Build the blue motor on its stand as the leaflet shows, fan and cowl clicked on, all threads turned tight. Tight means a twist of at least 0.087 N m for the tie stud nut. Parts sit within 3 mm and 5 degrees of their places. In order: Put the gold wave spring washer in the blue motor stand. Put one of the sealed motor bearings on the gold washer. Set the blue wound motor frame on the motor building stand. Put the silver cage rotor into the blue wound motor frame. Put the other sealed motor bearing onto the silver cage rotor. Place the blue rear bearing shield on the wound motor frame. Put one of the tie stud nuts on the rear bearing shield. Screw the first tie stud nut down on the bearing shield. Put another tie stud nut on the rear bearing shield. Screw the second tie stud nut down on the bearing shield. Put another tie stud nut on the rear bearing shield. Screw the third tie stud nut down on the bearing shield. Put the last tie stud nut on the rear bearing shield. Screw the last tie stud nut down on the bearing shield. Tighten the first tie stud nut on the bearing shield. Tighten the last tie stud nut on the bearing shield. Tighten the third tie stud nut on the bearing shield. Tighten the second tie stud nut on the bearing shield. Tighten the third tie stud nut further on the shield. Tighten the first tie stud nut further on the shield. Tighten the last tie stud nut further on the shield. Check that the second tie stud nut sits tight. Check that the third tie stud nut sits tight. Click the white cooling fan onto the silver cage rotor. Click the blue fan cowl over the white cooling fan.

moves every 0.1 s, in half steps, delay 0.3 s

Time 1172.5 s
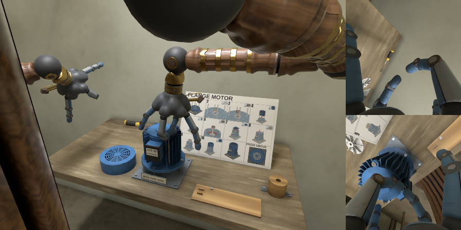C522 R490591422488599511457505410004t500490663i616500676m500513661r384500677e590514365 L396567486506557582411466530024t500522663i644500660m500478663r354500657e298545388

R501504496501508503500
R501504496501508503500
R501504496501508503500
R501504496499508502500
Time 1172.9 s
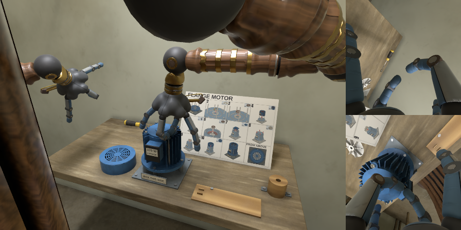C522 R490591422488599512451505413004t500490663i616500676m500513661r384500677e590515365 L396567486506557582411466530024t500522663i644500660m500478663r354500657e298545388

R499504497499508502500
R499504497500508500500
R501504496502508501500
R501504496501508503500
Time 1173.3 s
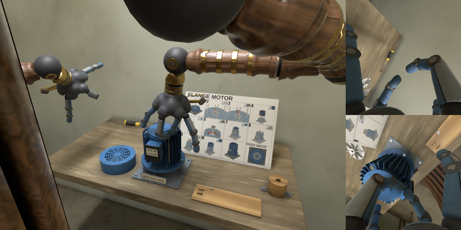C522 R490591422488598513446504416004t500490663i616500676m500513661r384500677e590516364 L396567486506557582411466530024t500522663i644500660m500478663r354500657e298545388

R501504496499508502500
R501504496499508502500
R499504497501508503500
R498504496502508501500
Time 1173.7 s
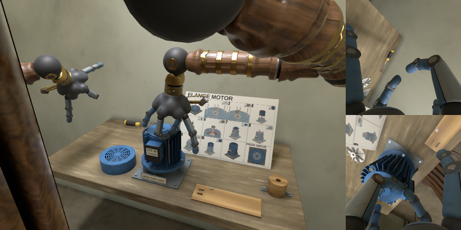C522 R490591422488598514441504419004t500490663i616500676m500513661r384500677e590517363 L396567486506557582411466530024t500522663i644500660m500478663r354500657e298545388

R498504496500508500500
R499504497499508502500
R499504497501508503500
R499504494501508503500
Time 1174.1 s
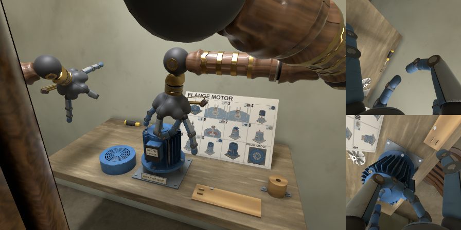C522 R490591422488598515436504423004t500490663i616500676m500513661r384500677e590519362 L396567486506557582411466530024t500522663i644500660m500478663r354500657e298545388

R498504496501508503500
R498506496499508502500
R498504496500508500500t500522479m501468467
hold
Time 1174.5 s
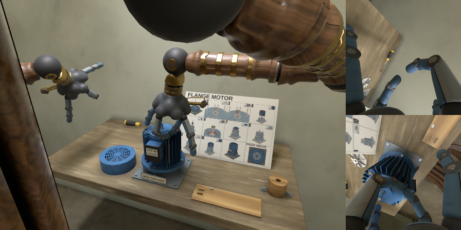C522 R490591422488598515431503427004t500490663i616500676m500513661r384500677e590520362 L396567486506557582411466530024t500522663i644500660m500478663r354500657e298545388

hold
hold
hold
hold
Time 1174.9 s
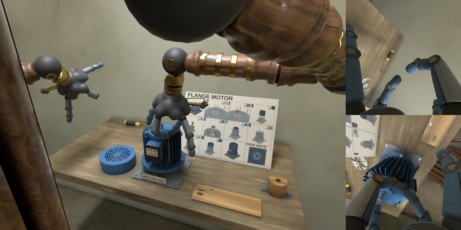C522 R490591422489598516428503431004t500490663i616500676m500513661r384500677e589521362 L396567486506557582411466530024t500522663i644500660m500478663r354500657e298545388

hold
R501498498
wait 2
R499500497m501468466
Rt500521480m501469467
Rt500511491m501483486
Rt500499500m500499500
Rm500501500
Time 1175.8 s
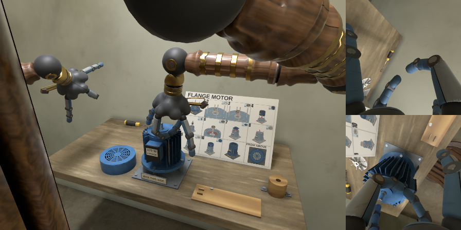C522 R490591422489598516428503431003t500490663i616500676m500513662r384500677e589521362 L396567486506557582411466530024t500522663i644500660m500478663r354500657e298545388

Rt500498500m500502500
Rt500497500m500503500
Rt500495500i502500499m500504500r498500499
Rt500490500i514500493m500508501r486500493
Rt500492500i521500489m500506501r479500489
Ri517500490r483500490
Ri515500489r484500489
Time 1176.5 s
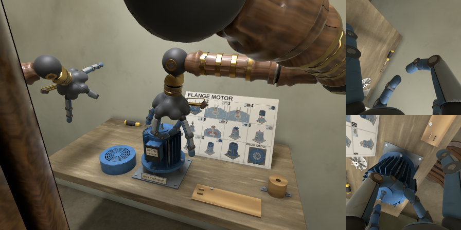C522 R490591422489598516428503431011t500485663i617500676m500516662r383500676e589521362 L396567486506557582411466530024t500522663i644500660m500478663r354500657e298545388

Ri511500491r489500491
hold
hold
R501500498499462497500t500503500i502500498m500497500r498500498
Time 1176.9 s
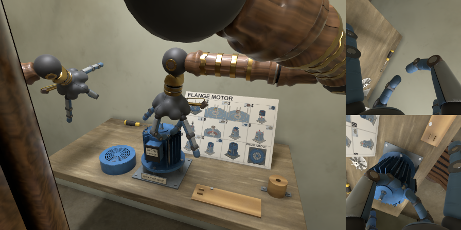C522 R490591422489598516428503431023t500478663i639500663m500521663r360500663e589521362 L396567486506557582411466530024t500522663i644500660m500478663r354500657e298545388

R501500498498424492500t500502498i501500500m500496498r499500500
R499498497499412487500t500508494i495500504m500487491r505500504
R498498499500412486500t500502499i501500500m500498499r501500500
R498498499501410484500t500506497i496500503m500492495r502500502
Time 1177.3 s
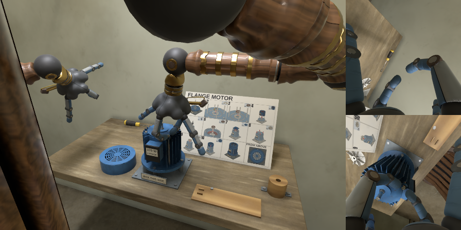C522 R490592422488598513443504418021t500480663i645500658m500520663r355500658e590519363 L396567486506557582411465530024t500522663i644500660m500478663r354500657e298545388

R499498497501418484500t500497504i503500497m500505505r494500495
R501498498501450491500t500500501i501500500m500499500r495500495
R502498497501482498500t500497504i504500497m500506505r496500496
Rt500499502i502500499
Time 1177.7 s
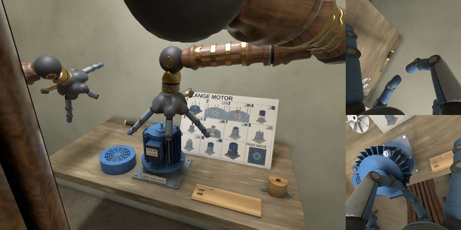C522 R490592422493600506507507400007t500485659i643500660m500512658r360500663e588506372 L396567486506557582411466530024t500522663i644500660m500478663r354500657e298545388

Rt500499501
Rt500503500m500498501r499500499
Rt500505500m500495500
Rt500505500
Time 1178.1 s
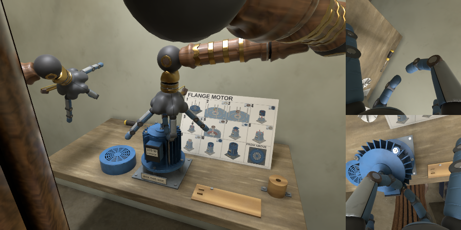C522 R490591422495600506522507403015t500483663i647500657m500517662r355500658e586502374 L396567486506557582411465530024t500522663i644500660m500478663r354500657e298545388

Rt500505500m500495500
Rt500505500m500495500
Rt500500499m500498500
Rt500503497i499500500m500495495r502500502
